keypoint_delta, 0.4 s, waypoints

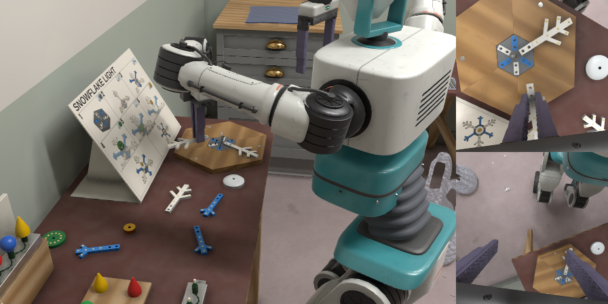R 239 457 1270, 0 100 0, -63 0 -77, 128. L -85 655 1199, 1 100 -1, 45 -1 -89, 13. Base. Camera 1529, 0 51 86, 100 0 0

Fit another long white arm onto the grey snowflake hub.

R500500500500500500500500500 L526525542491501513506501492 B500500500
